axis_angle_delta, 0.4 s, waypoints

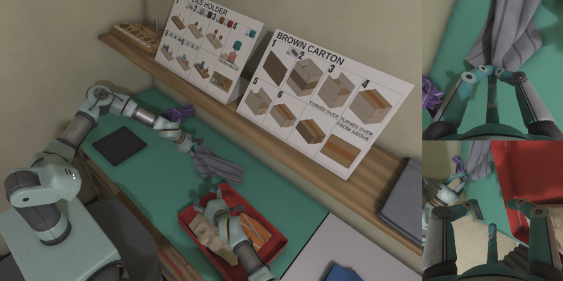R 490 -61 120, 36 76 -54, -70 -16 -70, 59, tips 0 -38 147, 32 19 147, -32 18 147. L 647 184 82, 51 -11 -85, -40 -91 -12, 0, tips 0 6 148, 6 -3 148, -8 -6 148. Base. Camera 47 -437 1043, 53 46 -71, 70 -71 6

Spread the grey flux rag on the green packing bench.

right gripper: 5.9; thumb: 0.0 0.0 0.0; index: 0.0 0.0 0.0; middle: 0.0 0.0 0.0
left position: -5.1 6.0 1.9; rotation: -0.47 0.30 0.83 9.5; gripper: 4.2; thumb: 0.0 -2.9 -2.1; index: -3.4 1.9 -3.2; middle: 3.6 2.2 -3.2
base: 0.0 0.0 0.0
